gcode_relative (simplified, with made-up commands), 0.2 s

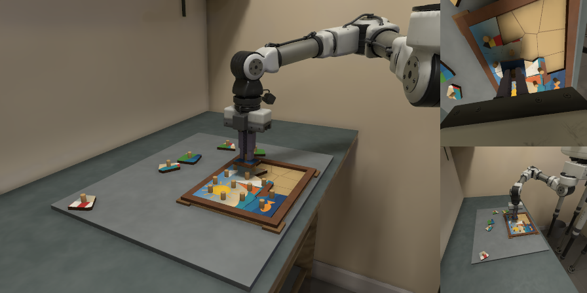R 620 -38 85, -1 0 -100, -100 7 1, 10. Base. Camera 294 650 390, 48 -81 -35, -86 -50 -1

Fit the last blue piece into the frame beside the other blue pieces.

G91 G1 X-11.9 Y3.6 Z-0.1 A-0.3 B-0.1 C-8.2 S0.1
